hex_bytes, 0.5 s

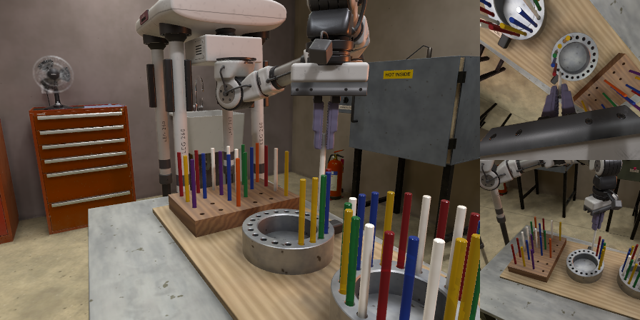R 134 94 514, -1 100 1, -99 -1 15, 7. Base. Camera 289, 0 23 97, 100 2 0

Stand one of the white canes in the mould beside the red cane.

81F7E0889800800800FFF800800800
